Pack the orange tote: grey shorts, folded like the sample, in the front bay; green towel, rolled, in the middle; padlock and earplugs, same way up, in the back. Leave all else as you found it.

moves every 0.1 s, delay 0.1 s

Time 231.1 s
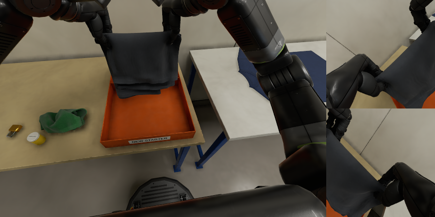C554 R505553360489597523461474588004t515528624i521547624m505547626r487548622l472586610e581561318 L458553354504597525485526405004t516471624i521451625m502452626r487452622l473451609e391551289 E492552

hold
hold
hold
hold
hold
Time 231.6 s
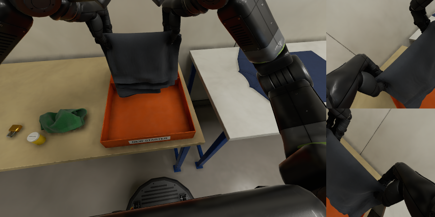C554 R505553360489597523461474588004t515528624i521547624m505547626r487548622l472586610e581561318 L458553354504597525485526405004t516471624i521451625m502452626r487452622l473451609e390551289 E492552

hold
hold
hold
hold
hold
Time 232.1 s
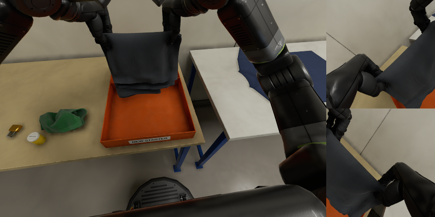C554 R505553360489597523461474588004t515528624i521547624m505547626r487548622l472586610e581561318 L458553354504597525485526405004t516471624i521451625m502452626r487452622l473451609e390551289 E492552

hold
hold
hold
hold
R499499503 L499499503
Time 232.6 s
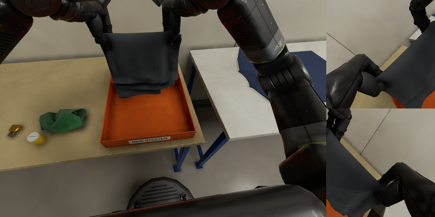C554 R505553360489597523461474588004t515528624i521547624m505547626r487548622l472586610e581561318 L458553354504597525485526405004t516471624i521451625m502452626r487452622l473451609e390551289 E492552

R498499507 L498499507
R497500512 L497501513
R496501516 L496502517
R495503520 L495503520
R495504521 L494504521
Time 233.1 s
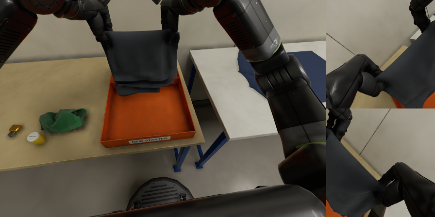C554 R503554365489597523461474588004t515528624i521547624m505547626r487548622l472586610e579561319 L457554359504597525485526405004t516471624i521451625m502452626r487452622l473451609e392552290 E492552

R495506520 L494506521
R495508520501501500500 L495508521
R496510519 L495510520
R496511519 L496511520
R497513518 L497513518
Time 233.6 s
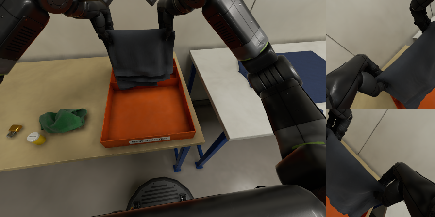C554 R501558376490597524461474589004t515528624i521547624m505547626r487548622l472586610e576563320 L454558371504597525485525405004t516471624i521451625m502452626r487452622l473451609e394554291 E492552

R497515517 L498515517
R498517515 L497517515
R499518512 L498518513
R499520510 L499520510
R499521509 L499521509
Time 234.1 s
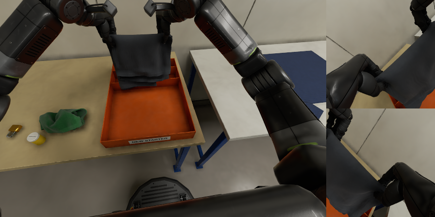C554 R499567385490597524461474589004t515528624i521547624m505547626r487548622l472586610e574566319 L453567380504597525485525404004t516471624i521451625m502452626r487452622l473451609e397559293 E492552

R499522507 L499522506e500509499
R500522504 L499523504e499509498
R500523500 L499523500
R501522496500500500500 L501523496500500500500
R501522493499500500500 L502522493499500500500
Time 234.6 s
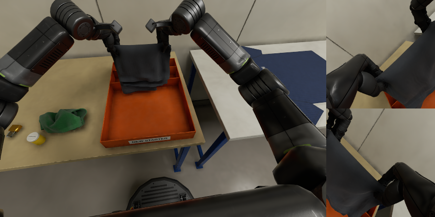C554 R499578389490597524461474588004t515528624i521547624m505547626r487548622l472586610e574573318 L452579383504597525485525405004t516471624i521451625m502452626r487452622l473451609e396564292 E492552

R502522491498500500500e507509495 L502521491
R502521489498500499500 L501521489498500500500
R502521487 L501520488498500501500
R502519486498500499500 L502520486498500501500
R503520485 L503519485498500500500
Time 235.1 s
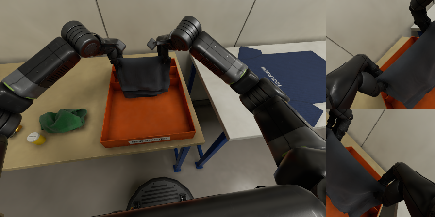C554 R499590384491597522461476589004t515528624i521547624m505547626r487548622l472586610e577579315 L453590379504597523485523404004t516471624i521451625m502452626r487452622l473451609e394570289 E492552

R503517485498500500500 L502518484498500500500
R502518483498500499500 L502517483498500500500
R502516482498500499500 L503517482498500500500
R503516481 L503516481
R504515480498500499500 L503515480498500501500
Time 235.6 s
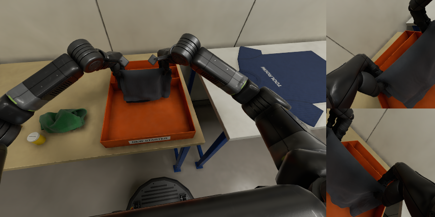C554 R500600377492598519461480590004t515528624i521547624m505546626r487548622l472586610e580584312 L454600371503598520484520403004t516471624i521451625m502452626r487452622l473451609e392575285 E492552

R503514479 L503514479e494504492
R503513480498500499500 L503513480498500500500
R503513480 L503513479498500500500
R503513479498499500500 L503513479498500500500
R503514479498500499500 L503513480498500500500
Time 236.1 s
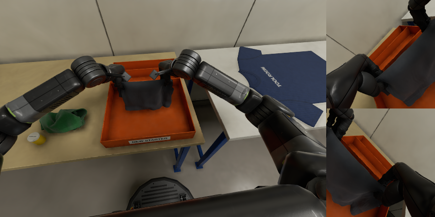C554 R502608367493598516461483590004t515528624i521547624m505546626r487548622l472586610e584589308 L455608361503599517484517403004t516471624i521451625m502452626r487452622l473451609e389579281 E492552

R503514480498500499500 L503514480497500500500
R503514479497500499500 L503514480
R503513480 L503514480498500501500
R503514480497500499500 L503514480497500501500
R503515481497500499500e506505494 L503514480497500501500
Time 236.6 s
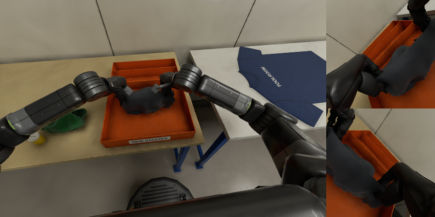C554 R503616357494599512460486591004t515528624i521547624m505546626r487548622l472586610e588594303 L457616351502599513484513402004t516471624i521451625m502452626r487453622l473451609e387582276 E492552

R503515480497500498500e506504494 L503515480497500500500
R503515480497500498500e505505494 L503515480497500500500
R502514480497500499500 L503515481497500500500
R503515481497500499500 L503515480496500501500
R503514481497500499500 L503514480496500501500e498503495
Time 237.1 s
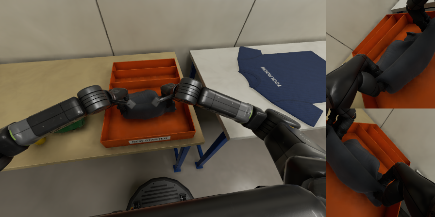C554 R504624347497600507460492591004t515528624i521547624m505546626r487548622l472586610e590596300 L458624341501600508484508402004t516471624i521451625m502452626r487453622l473451609e386586273 E492552

R503514480496500498500 L503513480496500501500
R503514479496499498500 L503514480496500500500
R503514480496500498500 L503514480496500500500
R503513480496500498500 L503514480496500501500
R502512481496500498500 L503513480496500501500
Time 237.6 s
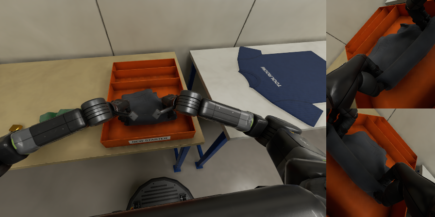C554 R506632337500600501460499592004t515528624i521547624m505546626r487548622l472586610e592600296 L459632331500600501484501401004t516471624i521451625m502453626r487453622l473451609e385588270 E492552

R502511483496500499500 L503510483496500501500
R502509485497500499500 L503508486496500500500
R502506489498500499500 L502506490497500500500
L501503494
hold
